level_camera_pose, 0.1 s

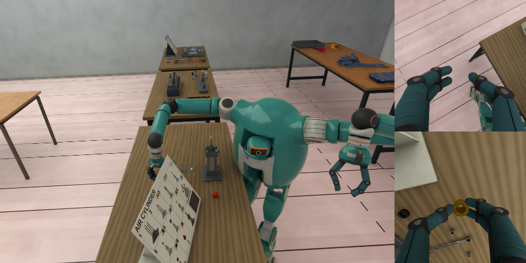R -235 873 1008, -4 100 1, -94 -4 33, 20, tips 0 -20 145, 12 17 147, -12 17 146. L 473 602 618, -20 91 -38, -87 2 49, 30, tips 0 24 146, 12 -23 147, -12 -23 147. Base. Camera 940, -2 51 86, 100 3 0
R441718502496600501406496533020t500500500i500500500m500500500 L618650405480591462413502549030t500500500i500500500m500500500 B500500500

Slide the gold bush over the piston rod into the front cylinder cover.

R441718502496600501406496533005t500520492i500481493m500484494 L618650405480590462413502549030t500501500 B500500498
